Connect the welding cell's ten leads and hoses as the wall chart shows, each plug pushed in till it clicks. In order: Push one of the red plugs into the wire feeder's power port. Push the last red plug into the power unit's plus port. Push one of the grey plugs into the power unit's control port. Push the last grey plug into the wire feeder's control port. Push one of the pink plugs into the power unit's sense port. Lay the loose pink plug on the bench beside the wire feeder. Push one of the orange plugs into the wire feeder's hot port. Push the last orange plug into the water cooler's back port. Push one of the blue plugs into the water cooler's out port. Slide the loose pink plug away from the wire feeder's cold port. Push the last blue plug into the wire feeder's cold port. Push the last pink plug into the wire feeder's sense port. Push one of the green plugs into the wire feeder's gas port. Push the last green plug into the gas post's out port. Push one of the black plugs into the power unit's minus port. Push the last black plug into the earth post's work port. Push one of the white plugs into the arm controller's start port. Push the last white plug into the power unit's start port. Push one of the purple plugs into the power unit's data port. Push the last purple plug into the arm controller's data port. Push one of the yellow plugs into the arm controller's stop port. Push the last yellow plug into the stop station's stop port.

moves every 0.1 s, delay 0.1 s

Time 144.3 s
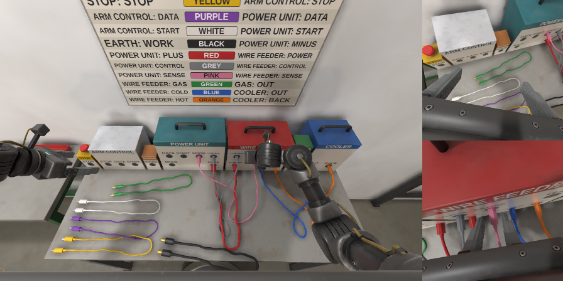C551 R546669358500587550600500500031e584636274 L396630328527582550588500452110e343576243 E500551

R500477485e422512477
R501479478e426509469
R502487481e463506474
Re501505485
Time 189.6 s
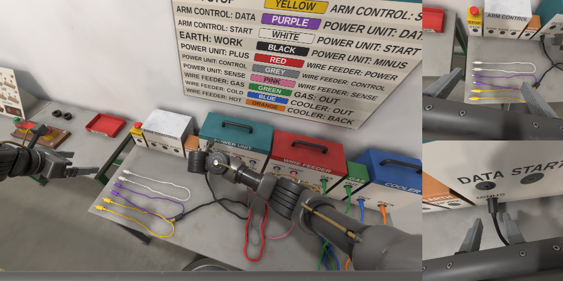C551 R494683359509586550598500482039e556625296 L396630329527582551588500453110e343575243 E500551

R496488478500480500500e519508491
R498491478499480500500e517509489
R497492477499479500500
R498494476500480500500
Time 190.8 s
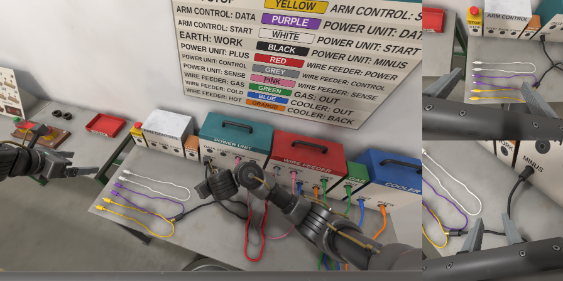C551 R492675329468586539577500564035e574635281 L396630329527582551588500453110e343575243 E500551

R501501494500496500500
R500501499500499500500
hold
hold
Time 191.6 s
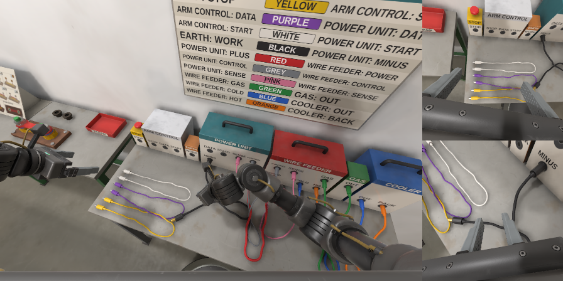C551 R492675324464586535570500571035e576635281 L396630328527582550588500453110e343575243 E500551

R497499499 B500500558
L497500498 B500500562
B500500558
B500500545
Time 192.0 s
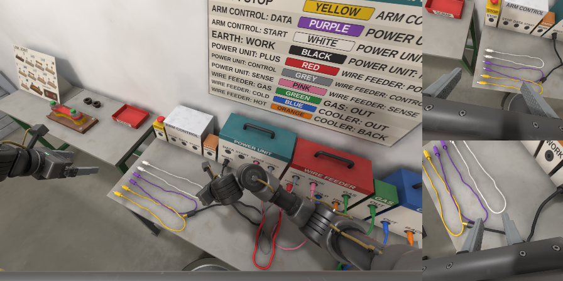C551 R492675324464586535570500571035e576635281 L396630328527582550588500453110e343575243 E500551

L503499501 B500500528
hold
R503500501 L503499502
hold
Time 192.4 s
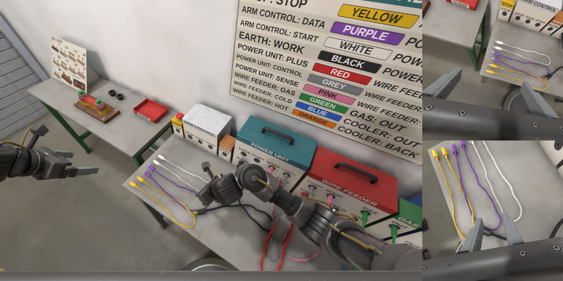C551 R492675324464586535570500571035e576635281 L396630328527582551588500453110e343575243 E500551

hold
hold
R499503497500493500500
R499508494500486500500
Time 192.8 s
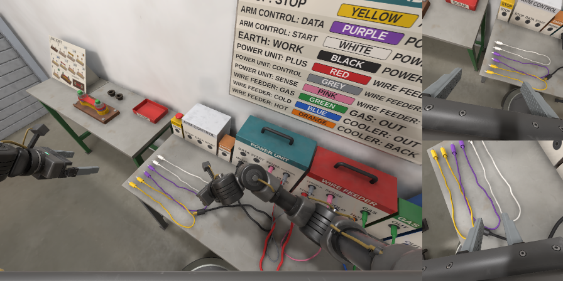C551 R492675324464586535570500572035e577635281 L397630329527582551588500453110e343575243 E500551

R500510493500482500500
R500509492500481500500
R499508491500481500500
R498508491500481500500
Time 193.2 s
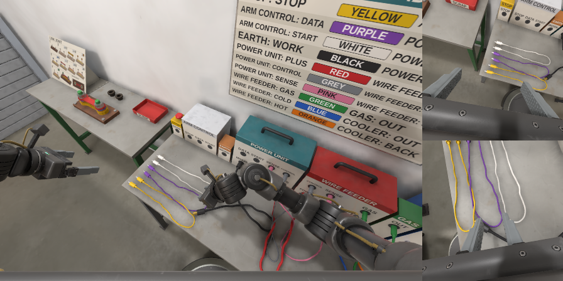C551 R491678322457586526552500585035e580633283 L396630328527582550588500453110e343575243 E500551

R498508492500481500500
R499508492500481500500
R499508492500481500500
R500508493500481500500
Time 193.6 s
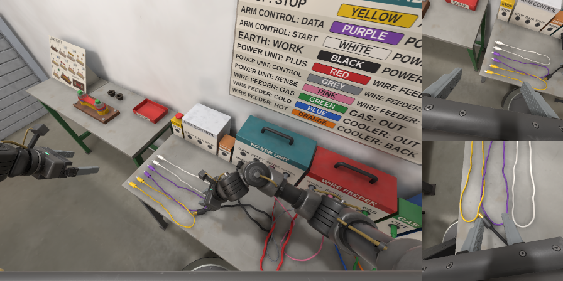C551 R491682318452587514527500596035e582631286 L397630329527582551588500453110e343575243 E500551

R499509493499481500500
R499509493499481500500
R499509494500481500500
R500510494500482500500
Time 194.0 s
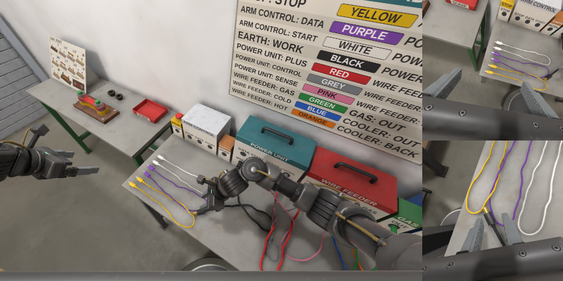C551 R490686315450587500500500600035e581628290 L396630329527582551588500453110e343575243 E500551

R501511494500481500500
R501511495500482500500
R501507498500489500500
hold
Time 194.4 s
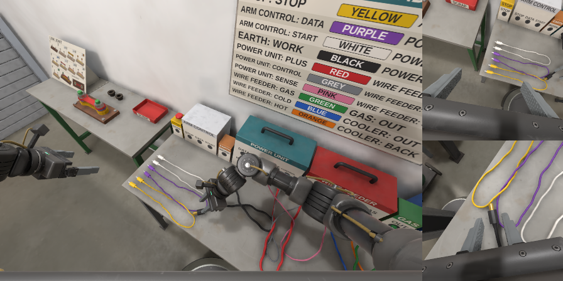C551 R490690313452587487474500596035e578626294 L396630328527582551588500453110e343575243 E500551

hold
hold
R498503499507501502497
R496506498514502504500
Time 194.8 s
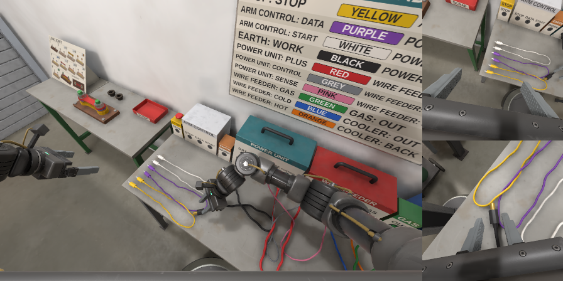C551 R490691313452587486470499596035e577625295 L397630329527582551588500453110e343575243 E500551

R496507496517503505500
R496506498517503506500
R497507499517503506500
R498510500517503505500
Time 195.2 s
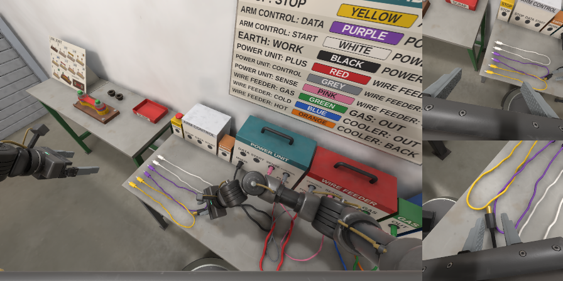C551 R488694312446584507474475593032e584631285 L396630329527582551588500453110e343575243 E500551

R499513500511502503500
R500515500
R500514501
R500512500
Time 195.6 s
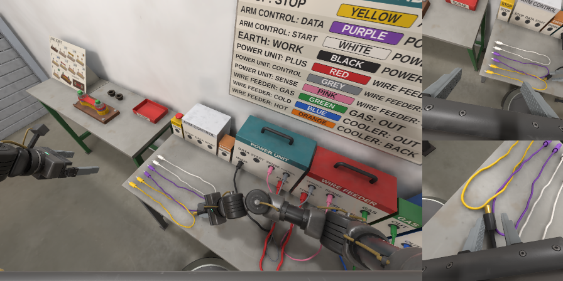C551 R488699312443580519477463590032e588635277 L396630329527582551588500453110e343575243 E500551

R500508500
R500504500
R501503499
R501502498
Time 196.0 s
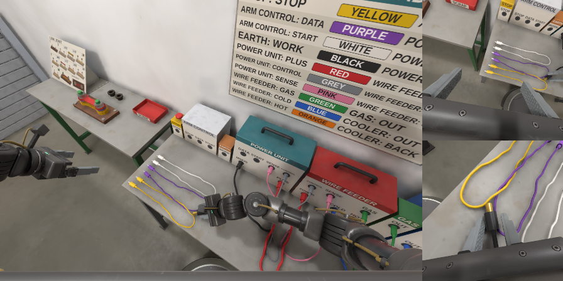C551 R488702312443580519477463590032e587635275 L396630329527582551588500453110e343575243 E500551

R501501498496500499500
R500499498492500498500
R500500500486500497500
R500502501482500496500
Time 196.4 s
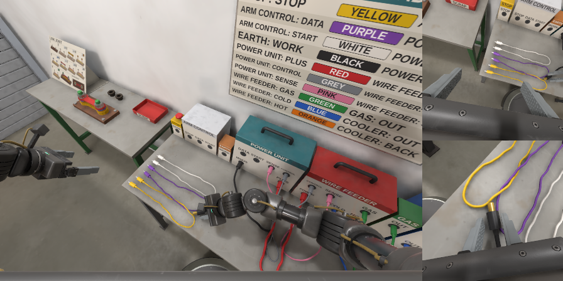C551 R488702311444582513477470592032e586635277 L396630329527582551588500453110e343575243 E500551

R499504503480500495500
R499505503482500495500
R500503501488500497500
hold
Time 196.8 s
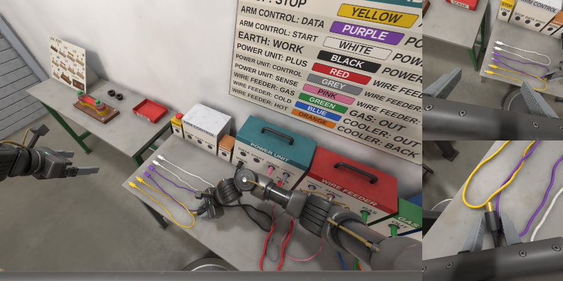C551 R488704312450586491476496597032e576632286 L397630328527582550588500453110e343575243 E500551

hold
R501499500500500499469
hold
hold
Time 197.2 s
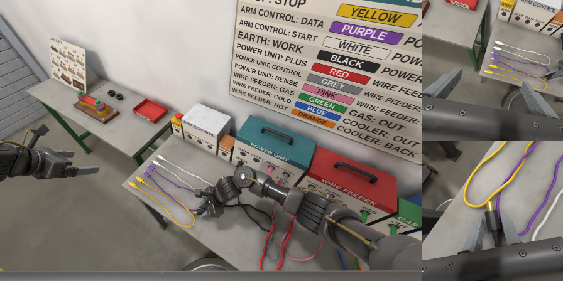C551 R488704312450586490476498597023e574631288 L396630329527582551588500453110e343575243 E500551

hold
R500500500
R500494501
R501487503
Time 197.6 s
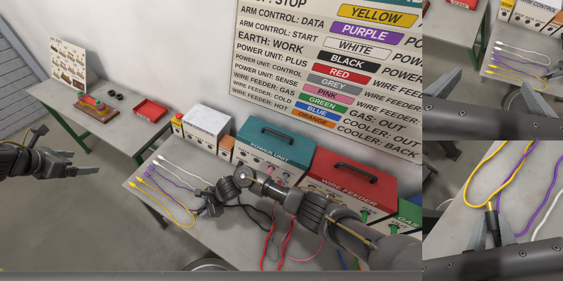C551 R488704312451586489476498597023e574631288 L397630329527582551588500453110e343575243 E500551

R502483508500505500500
R502483510500510500500
R501489507500509501500
hold
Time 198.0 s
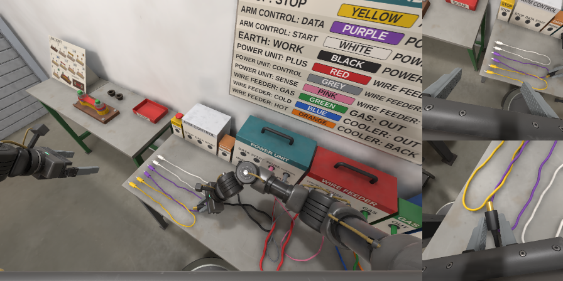C551 R489697315450586494486498599023e577630288 L397630328527582550588500453110e343575243 E500551

R500499500
R500499500
R500499501500501499500
R501495507500508499500
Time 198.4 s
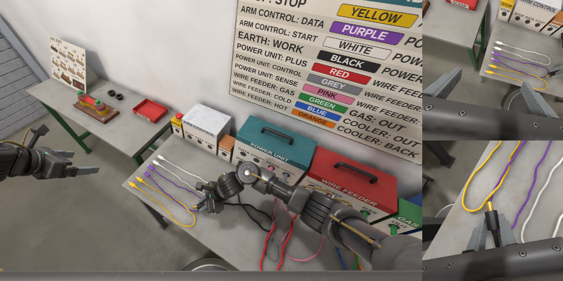C551 R489697316450586495487498599023e577630288 L397630328527582550588500453110e343575243 E500551

R502490513500515500500
R504490516499519500500
R504491517500520500500
R503492517500520500500
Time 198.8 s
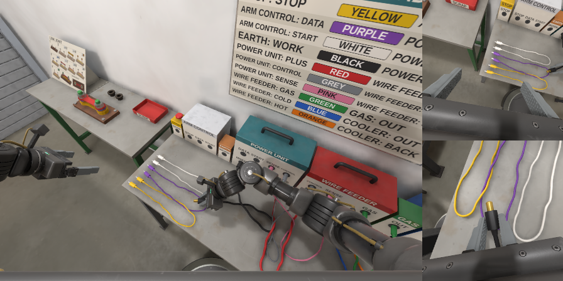C551 R490694321450586505508499600023e578631286 L396630329527582551588500453110e343575243 E500551

R504492517500520500500
R504493516500520500500e502503495
R505494516500520500500
R505495517500520500500
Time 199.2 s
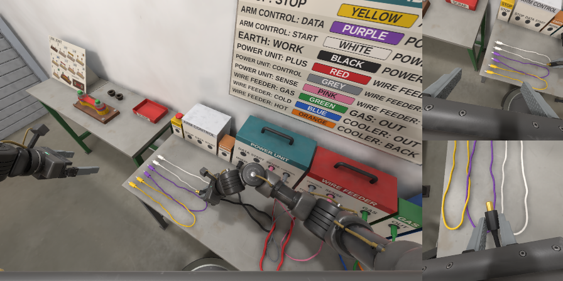C551 R491691328453586519536499593023e580633283 L397630328527582550588500453110e343575243 E500551

R505496517500520500500
R505496516500520499500
R505496516500520499500
R505496516500520500500
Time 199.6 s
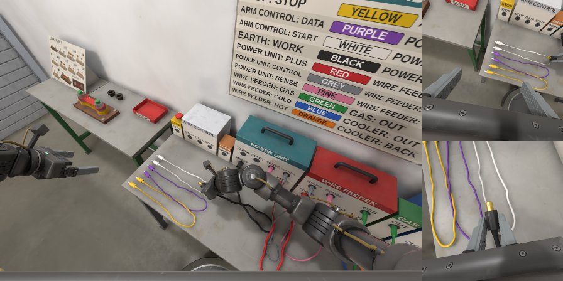C551 R493689336462587532564499577023e577635280 L396630328527582550588500453110e343575243 E500551

R506498515500520500500
R506498515500520500500
R506498515500521500500
R507498516500520500500
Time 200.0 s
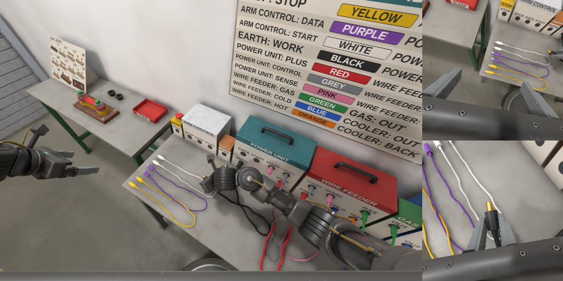C551 R495688342471587541581500559023e575636279 L396630328527582551588500453110e343575243 E500551

R507499515500520500500
R507499515500520500500
R506499515500520500500
R507500515500520499500
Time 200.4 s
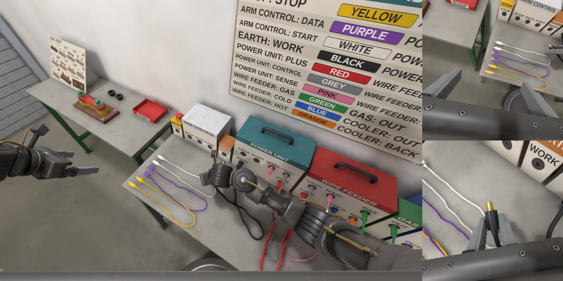C551 R498688348484587547594500533023e572636280 L397630328527582550588500453110e343575243 E500551

R507500515500520499500
R507500515500520500500
R507501515500520500500
R507502515500520500500
